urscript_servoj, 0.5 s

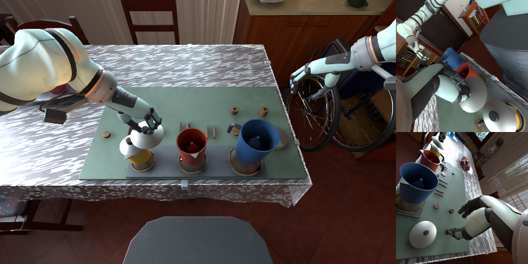R joints 55 88 -36 111 -89 72 134, 469 -277 998, -1 0 -100, 49 87 -1, 37, tips 13 14 104, 18 65 105, 3 64 105. L joints 59 65 -35 128 129 -87 2, 367 126 979, -1 1 -100, 7 100 1, 11, tips 12 -27 104, 17 -50 105, 3 -50 104. Torso joints 212. Head 0 49. Camera 153 0 1319, 52 0 -85, 0 -100 0
servoj([0.9600, 1.5387, -0.6348, 1.9381, -1.5584, 1.2573, 2.3378]) # right
rq_move(137) # right
set_thumb([0.013, 0.014, 0.104]) # right
set_index([0.018, 0.065, 0.105]) # right
set_middle([0.003, 0.064, 0.105]) # right
servoj([1.0221, 1.1421, -0.6097, 2.2322, 2.2439, -1.5220, 0.0304]) # left
rq_move(221) # left
set_thumb([0.012, -0.027, 0.104]) # left
set_index([0.017, -0.050, 0.105]) # left
set_middle([0.003, -0.050, 0.104]) # left
set_torso([0.212])
set_head([0.0011, 0.8563])

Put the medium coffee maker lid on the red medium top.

servoj([0.9590, 1.5412, -0.6322, 1.9410, -1.5558, 1.2560, 2.3393]) # right
rq_move(136) # right
servoj([1.2245, 0.7729, -0.8052, 2.0610, 2.1702, -1.5948, 0.0221]) # left
rq_move(255) # left
set_thumb([0.014, -0.039, 0.100]) # left
set_index([0.017, -0.041, 0.102]) # left
set_middle([0.003, -0.048, 0.103]) # left
